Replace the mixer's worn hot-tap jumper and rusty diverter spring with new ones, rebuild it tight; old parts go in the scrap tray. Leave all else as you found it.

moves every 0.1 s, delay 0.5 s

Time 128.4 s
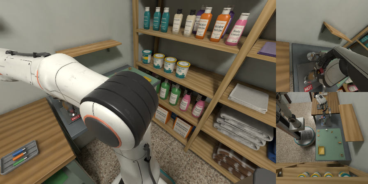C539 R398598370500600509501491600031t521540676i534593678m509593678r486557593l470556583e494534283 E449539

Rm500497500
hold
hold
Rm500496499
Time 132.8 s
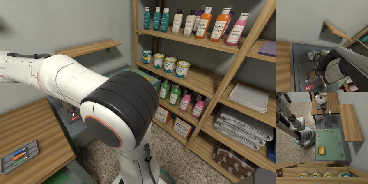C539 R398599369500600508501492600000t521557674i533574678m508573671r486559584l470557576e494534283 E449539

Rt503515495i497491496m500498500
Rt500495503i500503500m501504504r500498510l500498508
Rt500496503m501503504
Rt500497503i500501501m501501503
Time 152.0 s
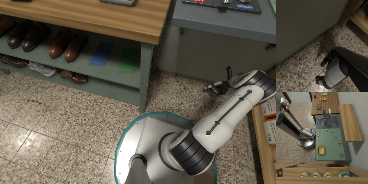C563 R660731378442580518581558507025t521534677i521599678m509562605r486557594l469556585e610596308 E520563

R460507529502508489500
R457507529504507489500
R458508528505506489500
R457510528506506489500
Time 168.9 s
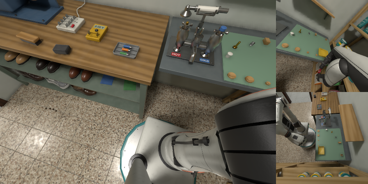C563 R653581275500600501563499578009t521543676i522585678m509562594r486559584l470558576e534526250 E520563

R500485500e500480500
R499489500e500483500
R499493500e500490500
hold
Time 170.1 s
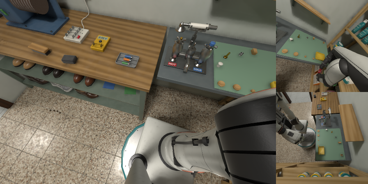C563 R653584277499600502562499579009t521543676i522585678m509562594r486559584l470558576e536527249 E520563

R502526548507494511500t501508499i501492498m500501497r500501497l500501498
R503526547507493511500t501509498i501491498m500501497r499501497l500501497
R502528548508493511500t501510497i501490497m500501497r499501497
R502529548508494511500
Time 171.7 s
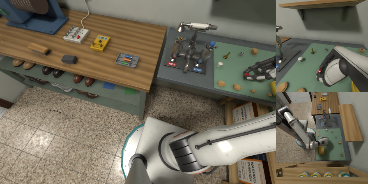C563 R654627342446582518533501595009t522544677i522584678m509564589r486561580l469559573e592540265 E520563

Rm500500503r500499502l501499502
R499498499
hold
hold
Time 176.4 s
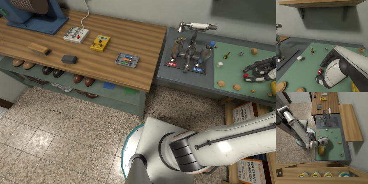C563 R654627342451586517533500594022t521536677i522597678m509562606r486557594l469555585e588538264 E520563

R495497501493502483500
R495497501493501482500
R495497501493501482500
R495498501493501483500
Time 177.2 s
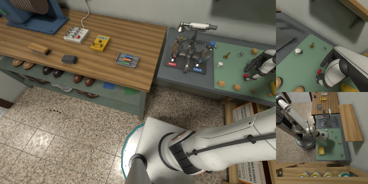C563 R653625342499600497539503592022t521536677i522597678m509562606r486557594l469555585e563528259 E520563

R496500501494500486500
R496500501494501487500
R496501501495501488500
R496501501495501488500
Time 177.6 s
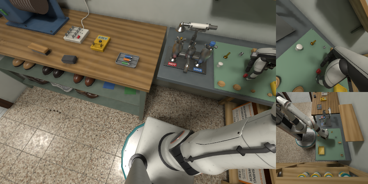C563 R653625342523596487542503591022t521536677i522597678m509562606r486557594l469555585e554527255 E520563

R497502501495501488500
R497503501495501488500
R498504500495501488500
R498503501495500488500
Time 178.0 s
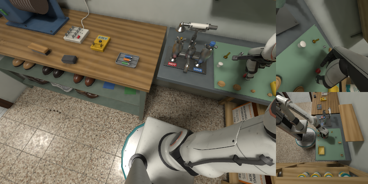C563 R652625342541589478543502590022t521536677i522597678m509562606r486557594l469555585e551527253 E520563

R498503501496500489500
R499502500497500493500
hold
hold
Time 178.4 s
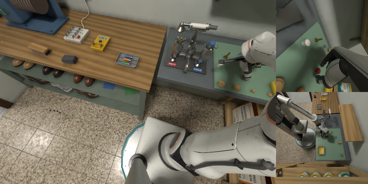C563 R652625342555578471545501589022t521536677i522597678m509562606r486557594l469555585e551527254 E520563

hold
hold
hold
hold
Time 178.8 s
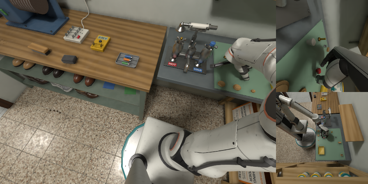C563 R652626342563570468545500589022t521536677i522597678m509562606r486557594l469555585e551527256 E520563

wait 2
R500500500
R500502501500501500500
R500503502501501501500
R500503501
R500501500500500500500
R500501499
R500501499
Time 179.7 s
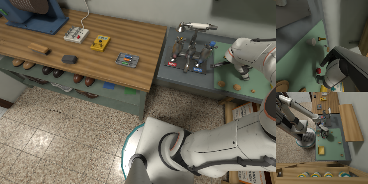C563 R652626342563570467546500589022t521536677i522597678m509562606r486557594l469555585e552527256 E520563

hold
hold
Rt501503500i500498500
Rt501506500i500495500
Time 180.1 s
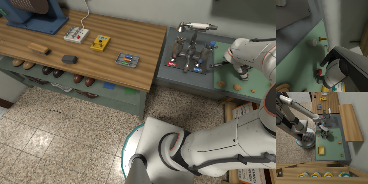C563 R652628343563571467546500589022t521536677i522597678m509562606r486557594l469555585e552527257 E520563

Ri500495500
Rt500505500i500494500
Rt500504500i500494500
Rt499504500i500494500
Rt500505500i501494500
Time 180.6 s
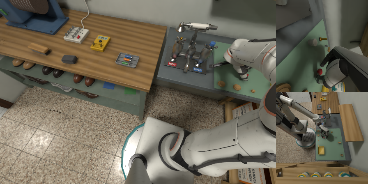C563 R652628343563571467546500589019t521539677i522596678m509562606r486557594l469555585e552527257 E520563

Rt500505500i500497500
Rt500503499i500496499m500500499r500500499l501500499
Rt501506497i501492497m500500496r500501496l501501497
Rt501510496i502489496m500499495r500500496l501501496
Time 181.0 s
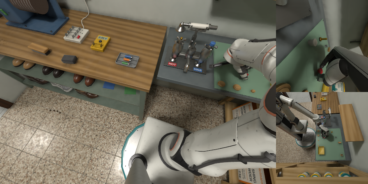C563 R652628343563571467546500589010t522544677i522588678m509562606r486557594l469555585e552527257 E520563

Rm500500495r500500496l501501496
Rm500500495r500500496l501501496
Ri501491498m500500496r500500496
Rt501510498m500500496r500501496l500501497
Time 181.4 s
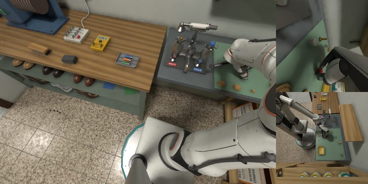C563 R652628343563571467546500589008t521545677i522586678m509562604r486557593l470555584e552527257 E520563

Rm500500496r500501496l500501497
Rm500500496r500501496l500501497
Rm500500496r500501496l500501497
Rm500500496r500501497l500501497
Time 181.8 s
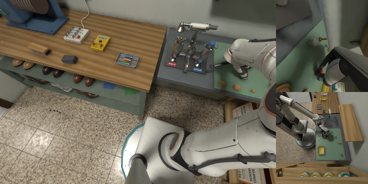C563 R652628343563571467546500589007t522546676i522586678m509562598r486557587l470557579e552527257 E520563

R500499500
R501496500502501502500m500501497r499502498
R501492499505502504500
R501489498508504507500
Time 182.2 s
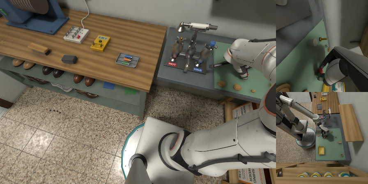C563 R652628343563571467546500589007t522546676i522586678m510562593r486558582l469558575e552527257 E520563

R501490496511506510500
R501490495512506512500
R500491493513506512500
R498491492513507511500
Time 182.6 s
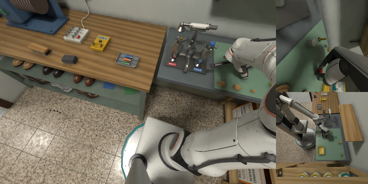C563 R652627343560574469547498588008t522546676i522586678m510563589r486560580l469559573e552527256 E520563

R496492490513507512500
R495493489513506512500
R494494487513507512500
R493494486513507512500
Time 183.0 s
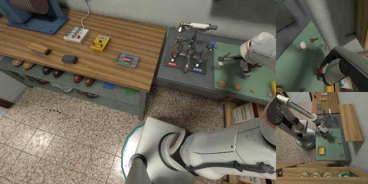C563 R651623342545587479556492583008t522546676i522586678m510564589r485560580l469559573e549526251 E520563

R493495486513507512500
R493496486512507512500
R492498485512506512500
R492498485513506512500
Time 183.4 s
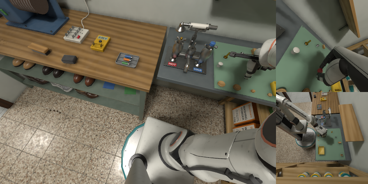C563 R648621338527596493565487575008t522546676i522586678m510564589r485560580l469559573e544526246 E520563

R492499486513507512500
R492500486512507512500
R492501486512506513500
R494502487512506513500
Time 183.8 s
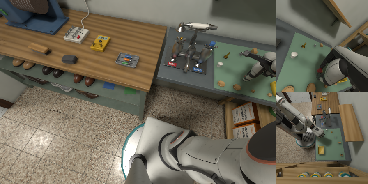C563 R644620333511599511574485565008t522546676i522586678m510564589r485560580l469559573e538527242 E520563

R495502488513506512500
R496504490513506512500
R497505491512506512500
R499507492512506512500
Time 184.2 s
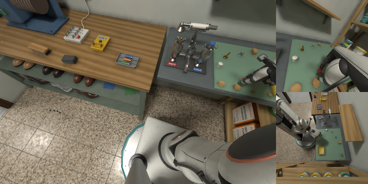C563 R639619328495595530583487555008t522546676i522586678m510564589r485560580l469559573e533528242 E520563

R500507493512506512500
R500508496510505510500
R500509498507504507500
R500506499
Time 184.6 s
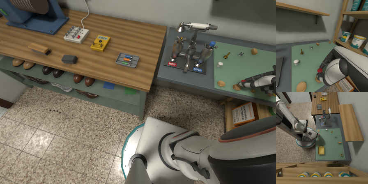C563 R637620324483585549589493545008t522546676i522586678m510564589r485560580l469559573e532528244 E520563

R500502500501501501500
hold
hold
hold
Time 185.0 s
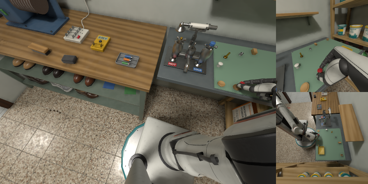C563 R637623323475574563593499537008t522546676i522586678m510564589r485560580l469559573e537527247 E520563

R500500499
R500502499499499500500
R499503499
R499503500
R500503500
R500503500
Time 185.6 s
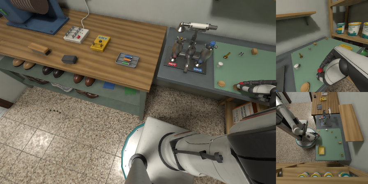C563 R637623323475573564593500536008t522546676i522586678m510564589r485560580l469559573e537527247 E520563

R500502499
R500502499
R500502500
R500502500
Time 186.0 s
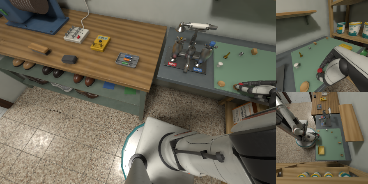C563 R637625323475573563593500537008t522546676i522586678m510564589r485560580l469559573e538527247 E520563

R500502500
R500502500
R499502500
R500500500
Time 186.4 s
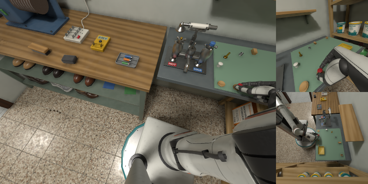C563 R637626323475573563593500537008t522546676i522586678m510564589r485560580l469559573e539527247 E520563

R500499500
hold
hold
hold
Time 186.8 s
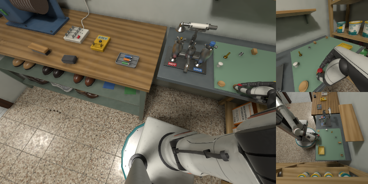C563 R637627323475573563593500537008t522546676i522586678m510564589r485560580l469559573e540527247 E520563

hold
Rt500508498i501492497r500501499
R499500500t500503499i500497499
R499501500t500499500i500501500r500499500
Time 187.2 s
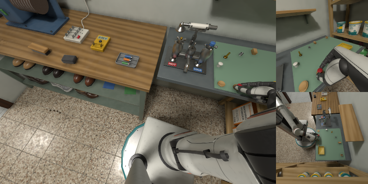C563 R637627323475573563593500537008t522546676i522586678m510564589r485560580l469559573e539527247 E520563

Rt500499500i500501500r500499500
Rt500499500i500502500
Rt500498500i500502500
Rt500495500i499505500m500500501r500500501l500500501
Rt499491500i499508500m500500503r500497504l500500504
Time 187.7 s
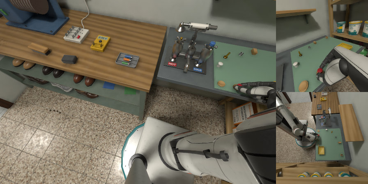C563 R637627323475573563593500537009t522545677i522586678m510564589r486560580l469559573e539527247 E520563

Rt499494500m499498510r500498509l500499505
Rt500498500m499499507r500499507l501497507
Rm500497507r500500504l501499504
R500499500m500498505r500500503
